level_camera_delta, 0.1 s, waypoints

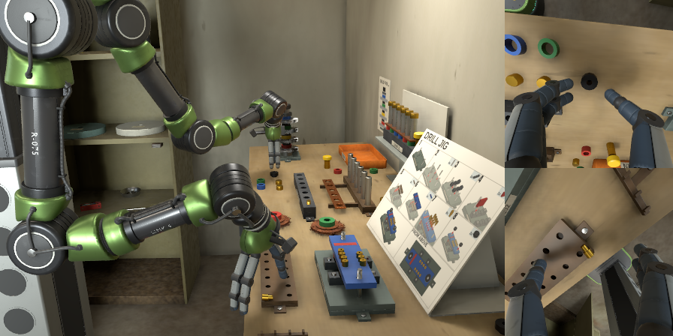R -1 490 812, 0 100 0, -62 0 -79, 126, tips 0 -74 146, 12 73 147, -12 72 147. L 61 473 1645, 1 100 0, 0 0 100, 45, tips 0 32 145, 12 -31 147, -12 -31 147. Base. Camera 531, -1 29 96, 100 4 0

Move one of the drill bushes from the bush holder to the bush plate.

R508470502498459517468t500519499i500482499m500481499 L500500500500501500501t500500500i500500500m500500500 B500500500
